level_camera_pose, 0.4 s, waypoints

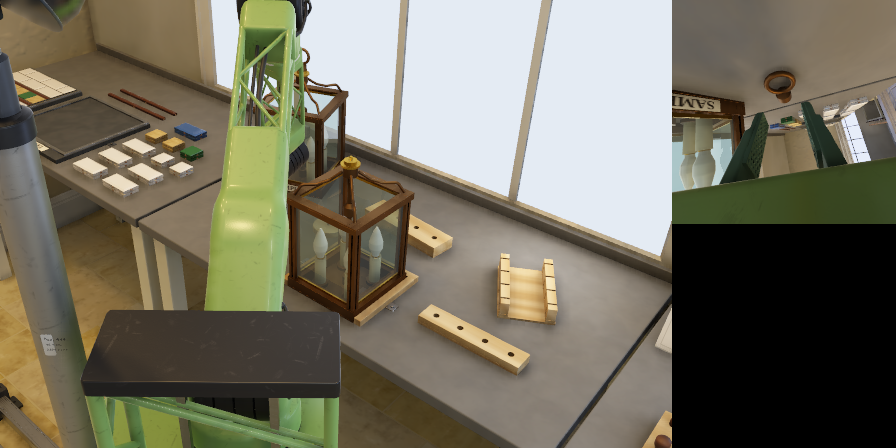R -222 970 1668, -48 67 57, -76 1 -65, 44. Base. Camera 1029, 1 54 84, 100 -2 0
R444742667452567557424501435044 B500500500

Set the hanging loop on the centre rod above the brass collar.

R436754677453567557423500436044
